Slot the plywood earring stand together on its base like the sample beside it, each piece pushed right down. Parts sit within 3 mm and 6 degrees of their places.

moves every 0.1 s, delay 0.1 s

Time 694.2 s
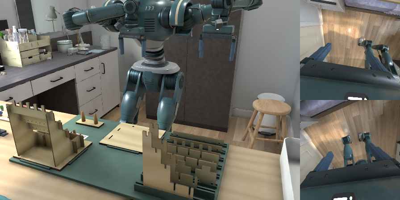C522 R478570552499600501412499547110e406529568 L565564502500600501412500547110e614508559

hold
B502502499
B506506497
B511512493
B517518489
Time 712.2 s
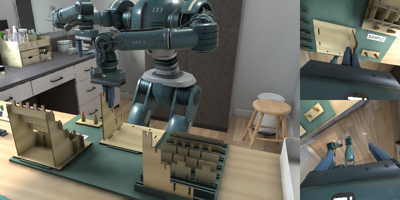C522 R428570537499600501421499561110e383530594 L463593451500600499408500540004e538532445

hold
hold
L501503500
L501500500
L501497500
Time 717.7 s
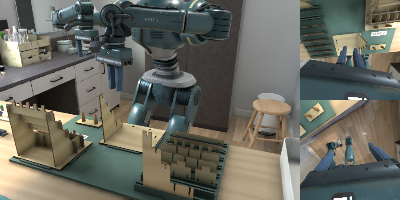C522 R428570537499600501421499561110e383530594 L474573433500600498430501572021e549523444

L516500469500518500500
L516500470500519500500
L516499470499519500500
L516500470499519499500
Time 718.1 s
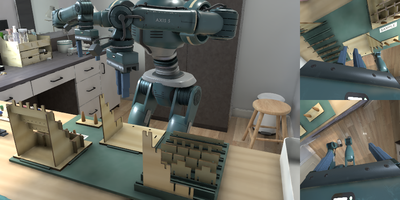C522 R428570537499600501421499561110e383530594 L481572420499600499453501588021e553524444

L517500470500519499500
L517499470500518500500
L516499470500518500500
L516500470500519500500
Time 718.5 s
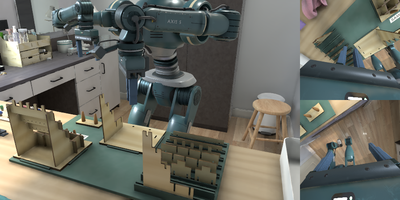C522 R428570537499600501421499561110e383530594 L489572406500600499479501598021e554524444

L516500470500519500500
L516499470499519500500
L516499470499519500500e492495500
L516500470500519500500
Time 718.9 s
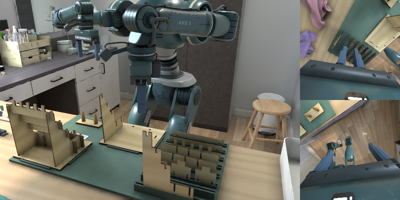C522 R428570537499600501421499561110e383530594 L496572393500600500508500600021e552524444

L516499470500519500500
L515501471500518500500
L512503477499514500500
L508506484499510500500
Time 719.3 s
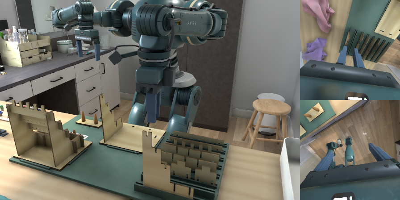C522 R428570537499600501421499561110e383530594 L502572381500600500533500594021e542523444

L505510491
L501513497500502499500
L500509499
L500503500499500500500
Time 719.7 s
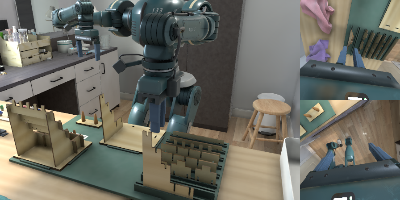C522 R428570537499600501421499561110e383530594 L503577378500600500538499592021e539525445

L500500500
hold
hold
L500508500
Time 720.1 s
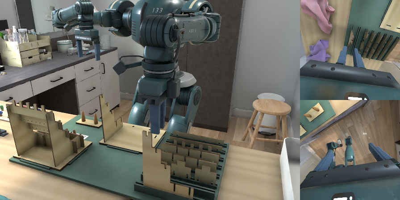C522 R428570537499600501421499561110e383530594 L503577378500600499538501593021e540525444

L501517501
L501525500
L500530499
L500532500
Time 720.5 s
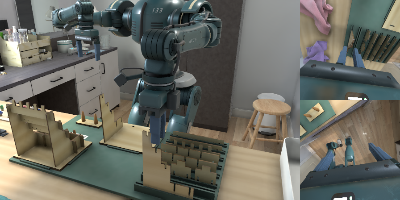C522 R428570537499600501421499561110e383530594 L504587378500600500538500593021e541531444

L500530500
L500523500
L500515500
L500508500
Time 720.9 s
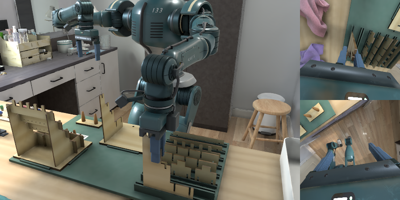C522 R428570537499600501421499561110e383530594 L504597379500600500538500593021e540536445

hold
hold
L499499500499500500480
hold
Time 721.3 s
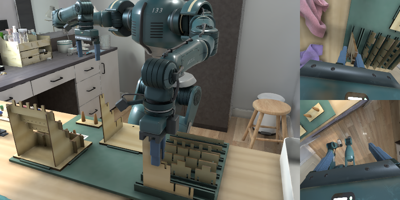C522 R428570537499600501421499561110e383530594 L503598379500600499538501592016e540536444

hold
L501500499
hold
hold
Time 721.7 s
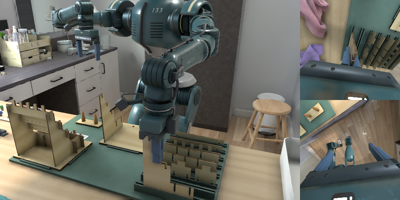C522 R428570537499600501421499561110e383530594 L504598379500600499538501593004e540536444

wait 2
L500492499
L500482500
L499471500
L500466501
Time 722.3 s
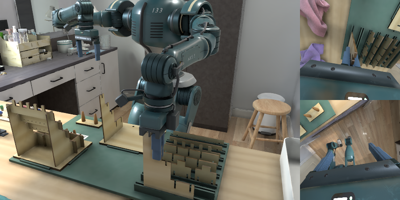C522 R428570537499600501421499561110e383530594 L504593379500600499538501593004e542533444

Re500500499 L500464505500496500500e509479499
L499467510501492500500
L499478516501488500500
L498491521500484500500
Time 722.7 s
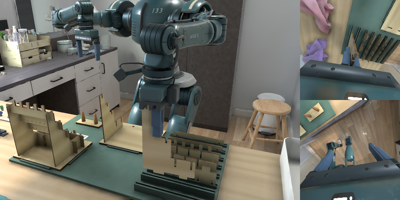C522 R428570537499600501421499561110e383530594 L503578382500600499530501595004e548526444

L498499523500482500500
L497502523501481501500
L497504523501481501500
L497504523501481500500
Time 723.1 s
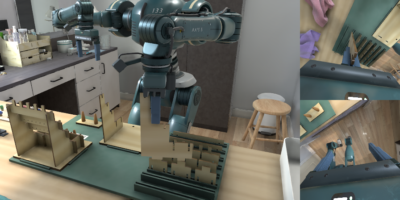C522 R428570537499600501421499561110e383530594 L502577392500600499503501600004e559526444

L497503523501481500500
L497503522501482500500
L498504522500482500500
L498504523500481500500e512499502
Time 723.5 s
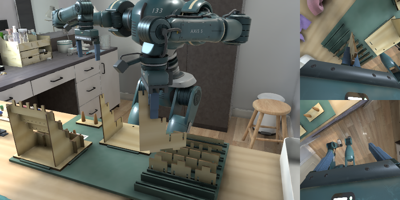C522 R428570537499600501421499561110e383530594 L501579402500600499475501597004e564528445

L497503523501481500500e509497502
L497503523501482500500
L497504522500482500500
L497503522500481500500
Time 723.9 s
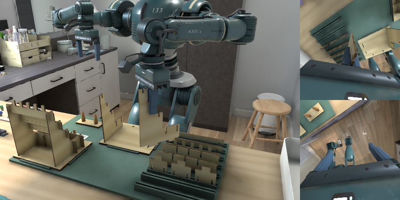C522 R428570537499600501421499561110e383530594 L500581412500600499449501586004e568527445

L498504523501481500500
L498504523501482500500
L497504522500482500500
L497504522500481500500
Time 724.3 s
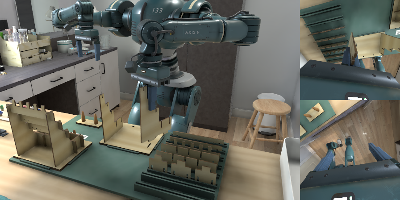C522 R428570537499600501421499561110e383530594 L499582422500600499427501568004e571528446

L497504523500481501500
L497507522500482501500
L498515518501485500500
L499523513501489500500
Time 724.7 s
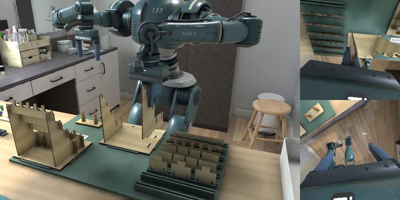C522 R428570537499600501421499561110e383530594 L497585432500600499411500545004e572530446

L499523507500494500500
L500518502e500503500
L500509500
hold
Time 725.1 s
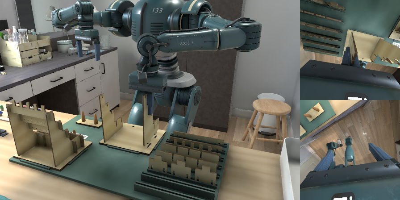C522 R428570537499600501421499561110e383530594 L497594435500600499408500538004e572532446

hold
L500500500
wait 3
L500501500
L500502500501500501500
L500503500
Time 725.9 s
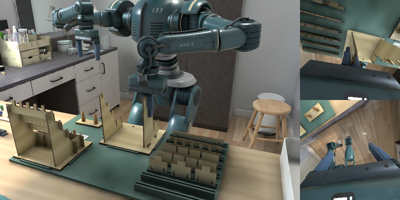C522 R428570537499600501421499561110e383530594 L497595435500600500408500538004e572532446

L500503500501500501500
L500504500
L500503499
L501502499
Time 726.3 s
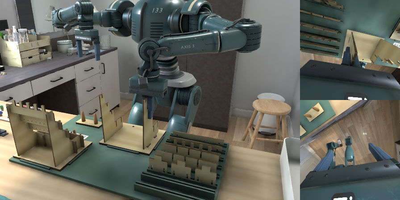C522 R428570537499600501421499561110e383530594 L497596435499600501408498538004e572533446

L502502499
hold
L503502499
hold
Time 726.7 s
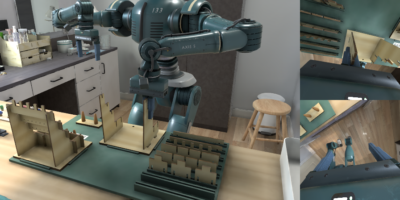C522 R428570537499600501421499561110e383530594 L498596434498600501408498538004e573533447

L502502499
L499503500499500499500
L498504501499500498500
L498503501
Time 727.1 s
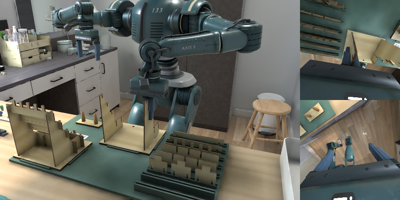C522 R428570537499600501421499561110e383530594 L498597434500600500408500538004e572533446

hold
hold
L500504501499500500500
L500506501
L500507501499500500500
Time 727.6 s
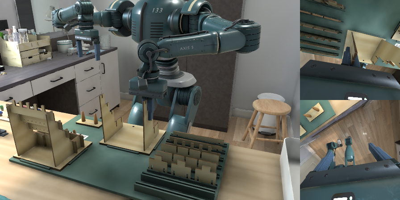C522 R428570537499600501421499561110e383530594 L497598435500600499408500538004e572533446

L500508501499500501500
hold
hold
L500505502
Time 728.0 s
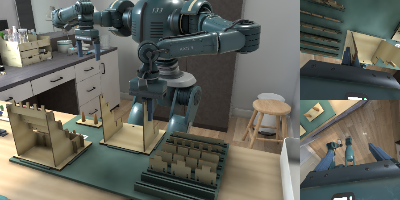C522 R428570537499600501421499561110e383530594 L497598435500600498408500538004e572534446

L500502502500500500516
hold
L500500500
hold
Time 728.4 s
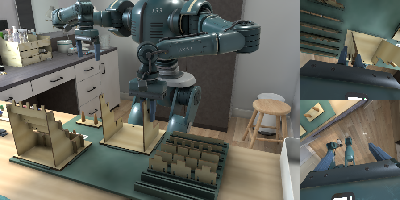C522 R428570537499600501421499561110e383530594 L497598435500600498408501538020e572534446

hold
hold
L500491500
L500481501
L500471501
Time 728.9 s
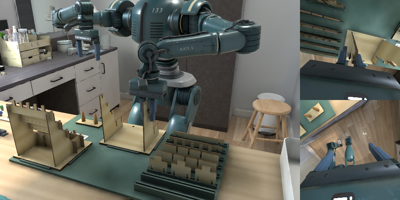C522 R428570537499600501421499561110e383530594 L497596435500600498408500538020e572532446

L500465501
L496463504500501500500
L491466508500503500503e491485498
L483477514500505500500e483488496
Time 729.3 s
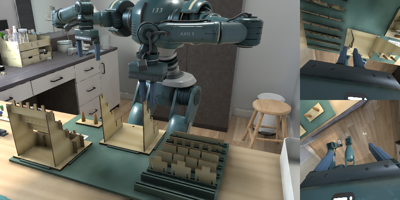C522 R428570537499600501421499561110e383530594 L496580436499600498408500539020e571527446

L475491519500507499500e477493495
L469507523500509499500
L464516526500510500500
L462521529500510500500
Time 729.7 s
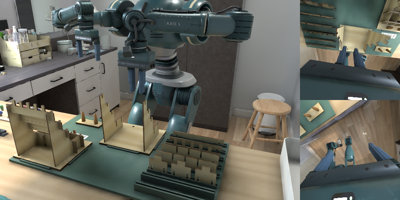C522 R428570537499600501421499561110e383530594 L484579445500600498413501550023e558526444

L461523529501510500504
L461523529501511500500
L462523529500511500503
L462522529500511500500e458507507
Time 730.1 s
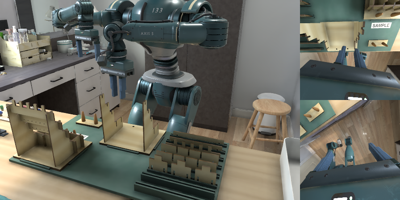C522 R428570537499600501421499561110e383530594 L467589458500600499423501563028e539532444

L462522529500511500500
L463521528500510500500
L465522526501509501500
L473523520500508501500
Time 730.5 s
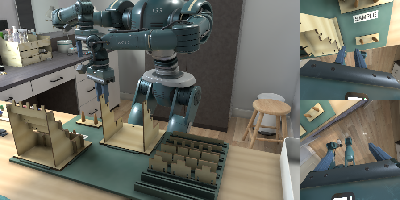C522 R428570537499600501421499561110e383530594 L451598471501600499434501575028e520536450

L482524513500505500503
L491522506500502500500
L498518502
L500509500
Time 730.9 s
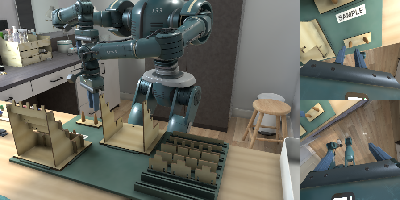C522 R428570537499600501421499561110e383530594 L444608476501600499439501579028e515542454

L500503500500500501503
L500500500500500500503
hold
hold
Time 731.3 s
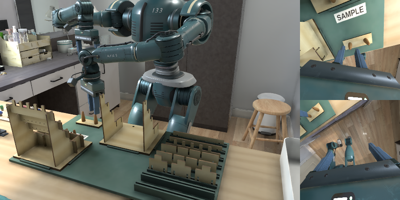C522 R428570537499600501421499561110e383530594 L444610476500600499439501579031e515542454

hold
hold
L500506501499500501500
L500513501
L500520501e500507502
